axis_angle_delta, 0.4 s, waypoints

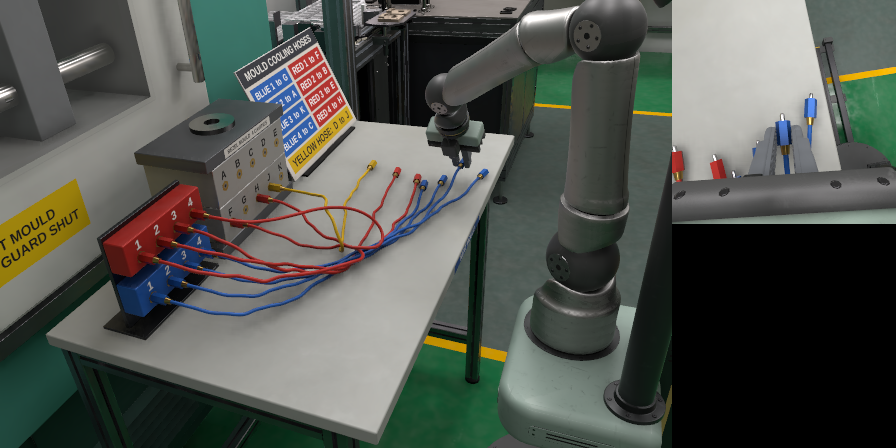R 312 -284 52, -5 -50 -87, -100 9 0, 16. Base. Camera 47 943 664, 37 -77 -52, -92 -39 -8

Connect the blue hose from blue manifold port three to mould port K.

position: 2.8 1.9 6.3; rotation: 0.00 -0.01 1.00 17.6; gripper: 0.0
base: 0.0 0.0 0.0
